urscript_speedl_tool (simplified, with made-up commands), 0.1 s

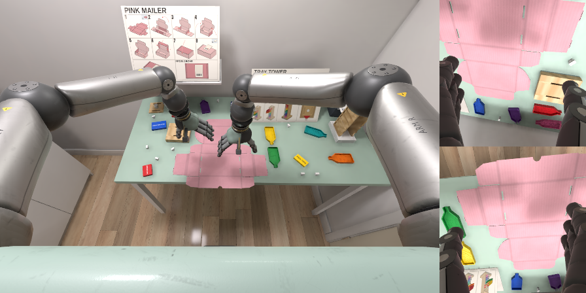R 72 646 416, 1 100 0, -100 1 2, 126, tips 0 -75 145, 23 74 147, 0 74 147, -23 74 147. L -108 639 488, 16 98 13, -99 16 5, 126, tips 0 76 145, 23 -74 147, 0 -74 147, -23 -74 147. Base. Head 0 56. Camera 1654, 0 83 56, 100 0 0

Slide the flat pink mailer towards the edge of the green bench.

right: speedl(in_tool([0.000, 0.000, 0.000, 0.00, 0.00, 0.00]), a=5)
right: rq_move(0)
right: set_thumb([0.000, 0.000, 0.000])
right: set_index([0.000, 0.000, 0.000])
right: set_middle([0.000, 0.000, 0.000])
right: set_ring([0.000, 0.000, 0.000])
left: speedl(in_tool([0.056, 0.099, -0.004, -0.23, 0.20, -0.04]), a=5)
left: rq_move(0)
left: set_thumb([0.000, 0.000, 0.000])
left: set_index([0.000, 0.000, 0.000])
left: set_middle([0.000, 0.000, 0.000])
left: set_ring([0.000, 0.000, 0.000])
set_base([0.000, 0.000, 0.00])
set_head([0.00, 0.00])
